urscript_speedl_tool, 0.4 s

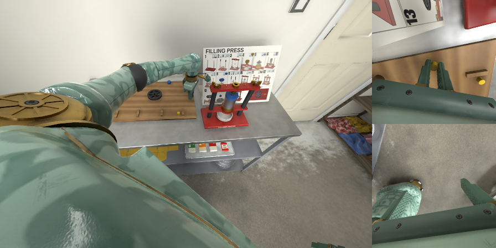R 526 637 -142, 0 100 0, 77 0 -64, 110. L 30 515 569, 1 100 0, -38 1 -93, 15. Base. Head 40 55. Camera 1358, 0 82 58, 100 0 0

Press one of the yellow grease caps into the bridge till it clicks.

speedl(in_tool([0.000, 0.000, 0.000, 0.00, 0.00, 0.00]), a=5) # right
rq_move(0) # right
speedl(in_tool([0.088, 0.017, -0.179, 0.00, 0.00, 0.00]), a=5) # left
rq_move(255) # left
set_base([0.000, 0.000, 0.000])
set_head([0.00, 0.00])
